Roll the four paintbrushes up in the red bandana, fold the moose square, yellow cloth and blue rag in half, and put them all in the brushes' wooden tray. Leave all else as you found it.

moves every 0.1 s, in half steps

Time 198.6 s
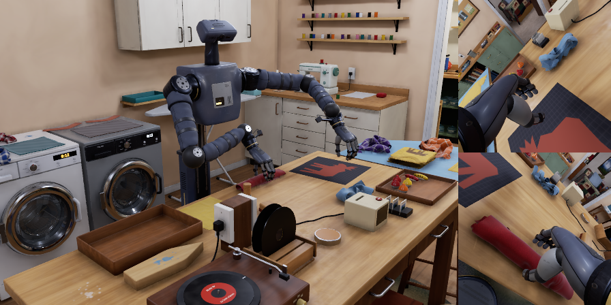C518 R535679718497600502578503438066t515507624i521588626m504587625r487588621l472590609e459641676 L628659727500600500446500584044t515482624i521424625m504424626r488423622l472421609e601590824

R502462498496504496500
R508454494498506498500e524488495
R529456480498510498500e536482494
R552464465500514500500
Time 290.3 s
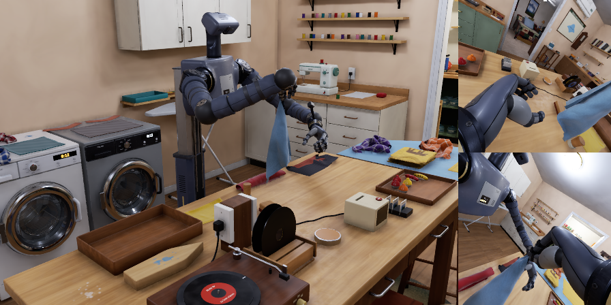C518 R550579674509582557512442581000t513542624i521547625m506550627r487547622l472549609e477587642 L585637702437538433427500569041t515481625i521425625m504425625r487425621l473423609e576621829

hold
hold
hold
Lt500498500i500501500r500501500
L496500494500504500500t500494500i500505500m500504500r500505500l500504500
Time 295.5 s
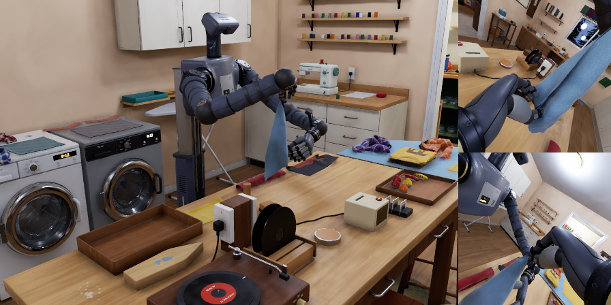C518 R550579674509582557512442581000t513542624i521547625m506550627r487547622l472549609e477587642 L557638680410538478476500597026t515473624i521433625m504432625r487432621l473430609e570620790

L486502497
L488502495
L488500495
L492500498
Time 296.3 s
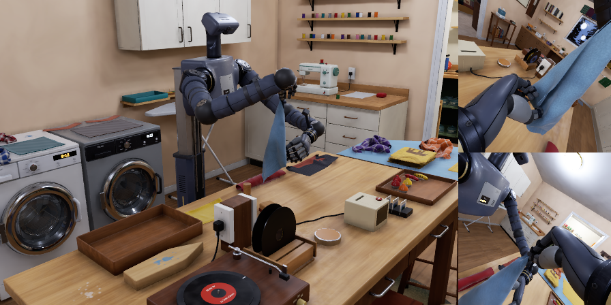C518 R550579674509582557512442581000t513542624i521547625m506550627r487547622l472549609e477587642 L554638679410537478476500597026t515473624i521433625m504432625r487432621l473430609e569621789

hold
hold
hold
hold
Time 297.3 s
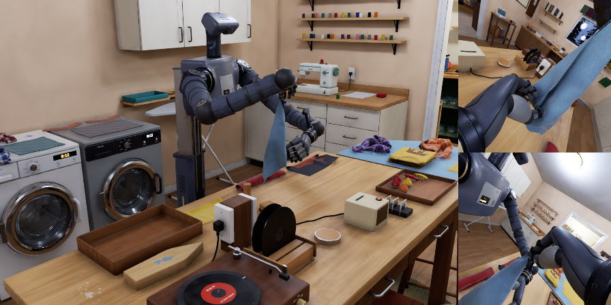C518 R550579674509582557512442581000t513542624i521547625m506550627r487547622l472549609e477587642 L554638679410537478477500597026t515473624i521433625m504432625r487432621l473430609e569621789

L502500504500492500500
L502500508500484500500
L501500514500478500500
L499500516500474500500
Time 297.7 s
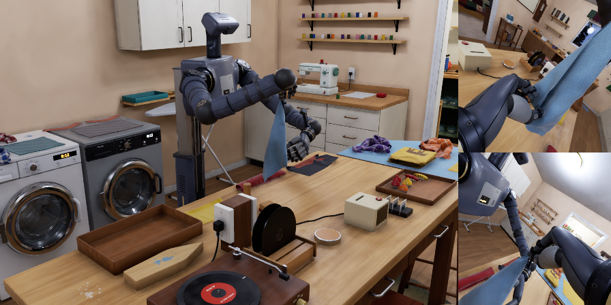C518 R550579674509582557512442581000t513542624i521547625m506550627r487547622l472549609e477587642 L554638680413538469466500594026t515473624i521433625m504432625r487432621l473430609e570623796

L497500514500472500500
L495500512500470500500
L493500512500470500500e522488545
L491498512500470500500e522484537
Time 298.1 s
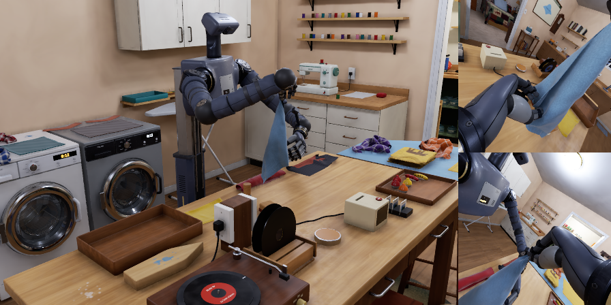C518 R550579674509582557512442581000t513542624i521547625m506550627r487547622l472549609e477587642 L554638682422538450446500584026t515473624i521433625m504432625r487432621l473430609e573623807

L485496509500474502500e501506526
L482496505500476502500
L482498499500478500500
L482498491500484500500
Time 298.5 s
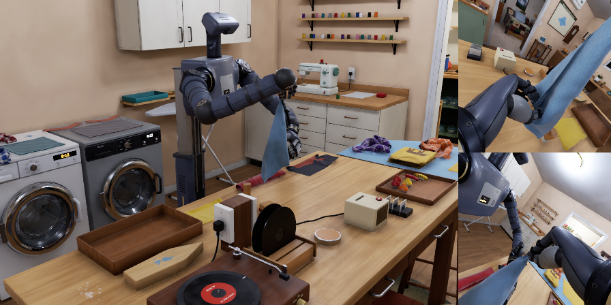C518 R550579674509582557512442581000t513542624i521547625m506550627r487547622l472549609e477587642 L551637683433538436431500573026t515473624i521433625m504432625r487432621l473430609e569629811

L485498489500490500500
L487498489500494500500
L489500489500496500500
L492500492
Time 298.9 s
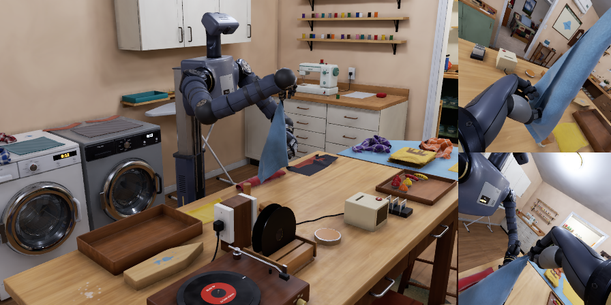C518 R550579674509582557512442581000t513542624i521547625m506550627r487547622l472549609e477587642 L548637680436538433428500569026t515473624i521433625m504432625r487432621l473430609e562635809

L494500496
hold
hold
hold
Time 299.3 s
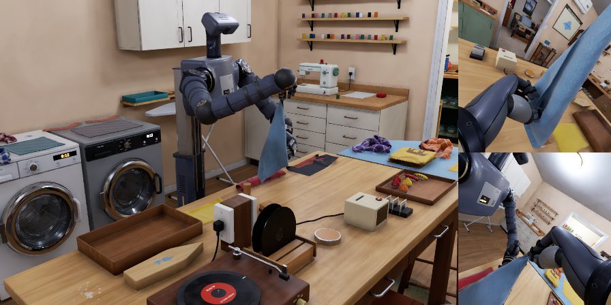C518 R550579674509582557512442581000t513542624i521547625m506550627r487547622l472549609e477587642 L547637680436538433427500568026t515473624i521433625m504432625r487432621l473430609e562635808

hold
hold
hold
hold
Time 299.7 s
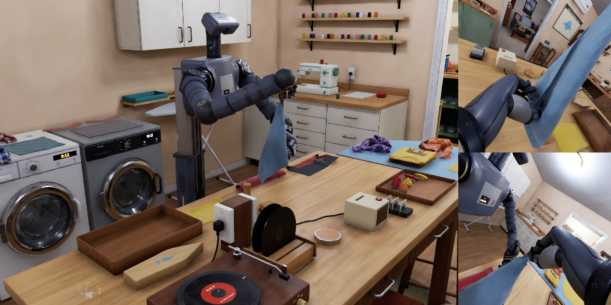C518 R550579674509582557512442581000t513542624i521547625m506550627r487547622l472549609e477587642 L547637680436538433427500569026t515473624i521433625m504432625r487432621l473430609e562635808

hold
hold
hold
hold
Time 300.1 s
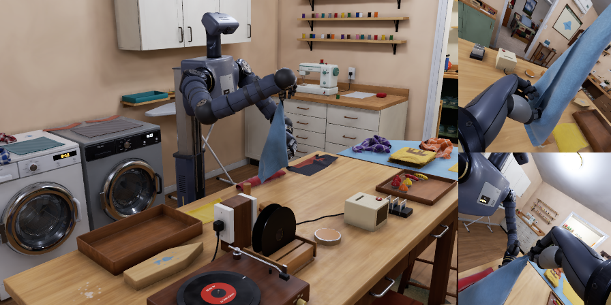C518 R550579674509582557512442581000t513542624i521547625m506550627r487547622l472549609e477587642 L547637680436538433427500569026t515473624i521433625m504432625r487432621l473430609e562635808

Lt500495500i500505500m500504500r500504500l500505500
hold
L498500502t500495500i500506500m500504500r500505500l500505500
Lt500495500i500506500m500504500r500505500l500506500e506496500
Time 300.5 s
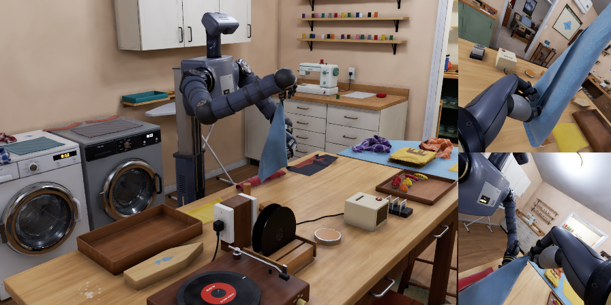C518 R550579674509582557512442581000t513542624i521547625m506550627r487547622l472549609e477587642 L547637680436538433427500569016t515468625i521439626m504437625r487437621l472436609e562635808

Lt500496500i500506500m500504500r500505500l500506500
Lt500495500i500506500m500505500r500505500l500506500
Lt500495500i500506500m500505500r500505500l500506500
Lt500495500i500506500m500505500r500505500l500506500
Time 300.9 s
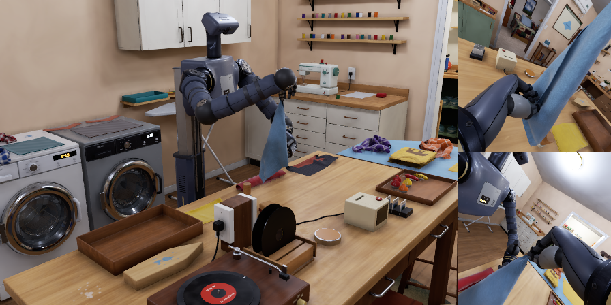C518 R550579674509582557512442581000t513542624i521547625m506550627r487547622l472549609e477587642 L547637680436538433427500569003t515462625i521446626m504443625r487443622l472444610e562635808

Lt500495500i500507499m500505500r500505500l500506500
Lt500495500i500507498m500505500r500505500l500506500
Lt500493499m500505500r500505500
Lt500492499m500505500r500505500
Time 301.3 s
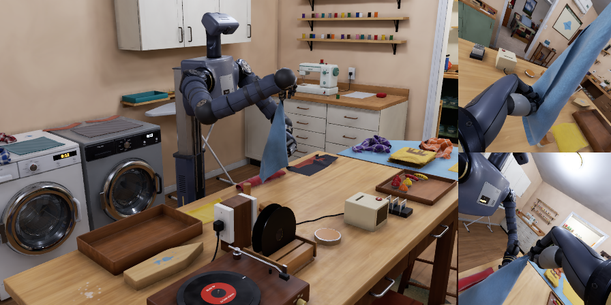C518 R550579674509582557512442581000t513542624i521547625m506550627r487547622l472549609e477587642 L547637680436538433427500569000t515461626i522449626m504448625r487449622l472450610e562635808

Lt500497499i499502499m500505500r500504500
Lt501488496i499507498m500502499r500503500
Lt503475489i498515494m501505496
Lt505463481i498521490m501508494
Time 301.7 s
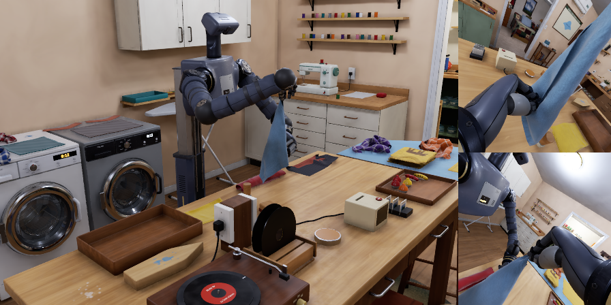C518 R550579674509582557512442581000t513542624i521547625m506550627r487547622l472549609e477587642 L547637680436538433427500569000t514456624i521449626m505452624r487453622l472451610e562635808

Lt505464481i497522490
hold
L498500502
hold
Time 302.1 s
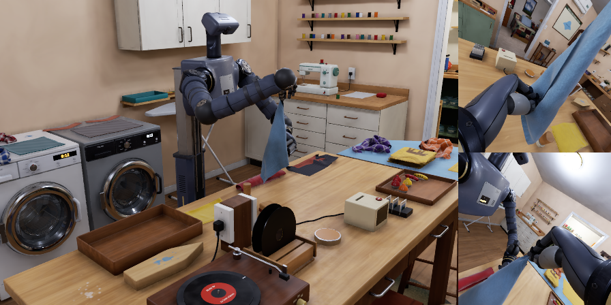C518 R550579674509582557512442581000t513542624i521547625m506550627r487547622l472549609e477587642 L547637680436538433427500569000t515453624i523448626m505452624r487453622l472451610e562635808

L498500502
hold
L500500502
hold
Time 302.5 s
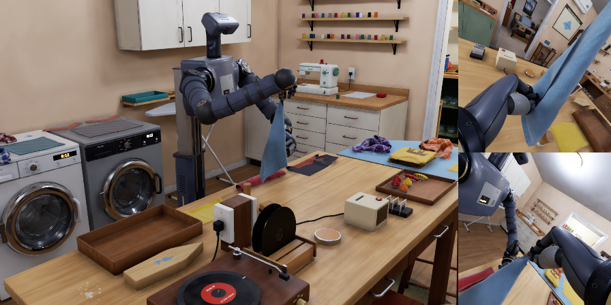C518 R550579674509582557512442581000t513542624i521547625m506550627r487547622l472549609e477587642 L546637680436538433427500568000t515453624i523449626m505452624r487453622l472451610e562635808

hold
hold
hold
hold
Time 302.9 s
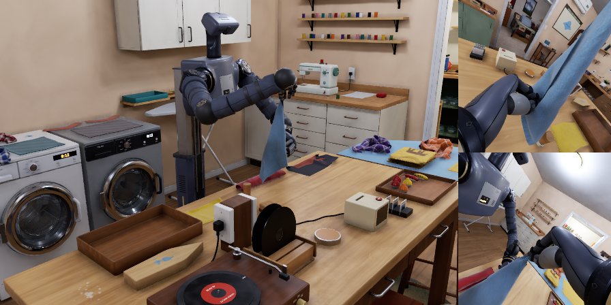C518 R550579674509582557512442581000t513542624i521547625m506550627r487547622l472549609e477587642 L546637680436538433427500569000t515453624i523449626m505452624r487453622l472451610e562635809

hold
hold
hold
hold
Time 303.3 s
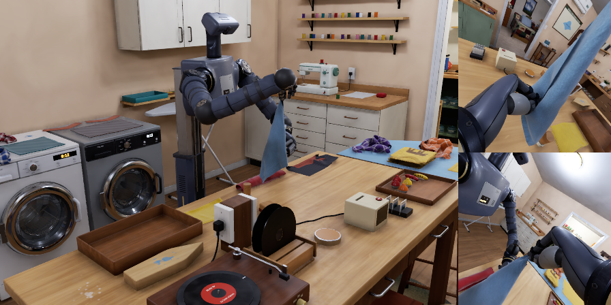C518 R550579674509582557512442581000t513542624i521547625m506550627r487547622l472549609e477587642 L546637680436538433427500569000t515453624i523449626m505452624r487453622l472451610e562635809

hold
L504498502
L510498505
L518498505
L524496505
